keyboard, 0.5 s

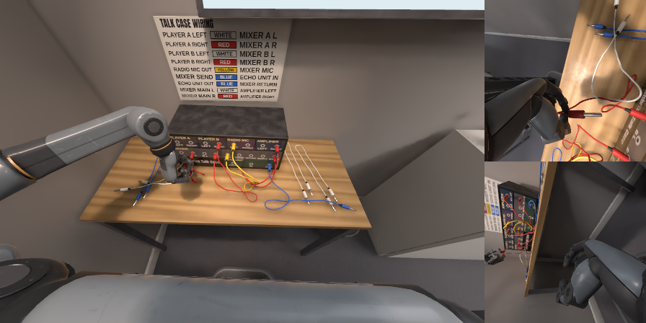R 147 704 -43, -95 -20 24, 12 49 87, 13, tips 17 26 108, 26 67 109, 6 44 75, -13 41 67. L -185 472 320, 50 78 36, 36 -57 74, 0, tips 16 -37 108, 24 -51 110, 6 -44 68, -13 -41 61. Base. Head 2 52. Camera 1440, 0 79 61, 100 0 0

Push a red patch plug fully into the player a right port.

L> a28 r11 w29 i11 e17 j2 ring 0 0 1
